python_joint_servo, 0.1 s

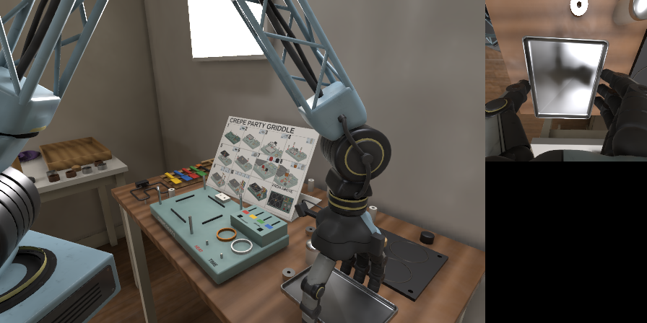R joints 51 27 -10 121 8 33 -36, 334 -476 74, -1 0 -100, 86 -51 0, 125, tips 0 -79 175, 30 70 177, 0 70 178, -30 70 178. Torso joints 469. Base. Camera -105 -478 484, 87 36 -34, 38 -93 -3
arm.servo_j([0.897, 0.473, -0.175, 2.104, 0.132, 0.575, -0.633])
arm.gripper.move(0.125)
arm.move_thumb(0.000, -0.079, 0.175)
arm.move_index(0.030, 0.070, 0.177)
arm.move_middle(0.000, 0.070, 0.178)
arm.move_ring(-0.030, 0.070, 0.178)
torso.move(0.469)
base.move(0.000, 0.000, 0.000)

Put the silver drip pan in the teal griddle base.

arm.servo_j([0.839, 0.384, -0.196, 2.112, 0.103, 0.660, -0.570])
arm.gripper.move(0.110)
arm.move_thumb(0.000, -0.066, 0.177)
arm.move_index(0.030, 0.062, 0.178)
arm.move_middle(0.000, 0.063, 0.179)
arm.move_ring(-0.030, 0.063, 0.179)
